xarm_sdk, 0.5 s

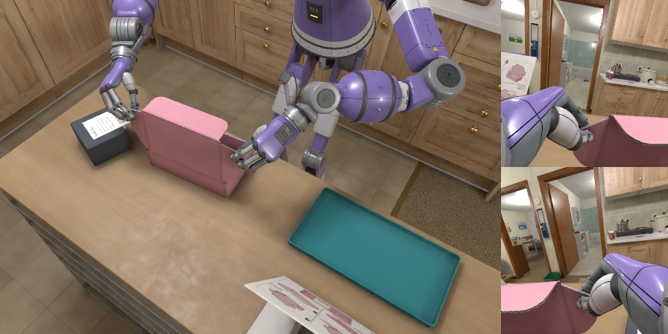R 651 -156 172, 22 69 -68, 97 -9 22, 0, tips 15 42 124, 19 54 125, 4 53 125, -13 52 121. L 613 132 173, 38 -63 -68, -92 -32 -22, 0, tips 16 -41 124, 20 -53 125, 4 -52 125, -12 -51 121. Base. Camera 1065 487 864, -50 -36 -79, -58 82 0
right.set_servo_cartesian([651.0, -156.5, 171.6, 162.1, -44.0, 97.3])
right.set_gripper_position(0)
right.move_thumb(15.4, 41.9, 123.9)
right.move_index(18.9, 53.9, 125.1)
right.move_middle(3.5, 53.3, 124.7)
right.move_ring(-13.0, 52.4, 121.4)
left.set_servo_cartesian([613.0, 131.9, 172.8, -162.2, -44.1, -83.7])
left.set_gripper_position(0)
left.move_thumb(16.4, -40.8, 123.9)
left.move_index(20.0, -53.0, 124.8)
left.move_middle(3.9, -51.8, 125.1)
left.move_ring(-11.9, -50.7, 121.0)
base.move(0.0, 0.0, 0.0)

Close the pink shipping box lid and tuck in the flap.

right.set_servo_cartesian([637.2, -155.0, 167.2, 156.8, -46.1, 84.9])
right.move_thumb(18.3, 73.4, 107.7)
right.move_index(19.8, 33.4, 115.2)
right.move_middle(4.6, 44.5, 120.6)
right.move_ring(-12.2, 48.2, 119.5)
left.set_servo_cartesian([601.3, 127.1, 169.6, -156.7, -46.7, -70.7])
left.set_gripper_position(5)
left.move_thumb(19.4, -72.2, 107.5)
left.move_index(20.0, -35.9, 116.9)
left.move_middle(5.2, -41.7, 119.8)
left.move_ring(-11.5, -47.5, 119.6)
base.move(0.0, 0.1, 0.0)
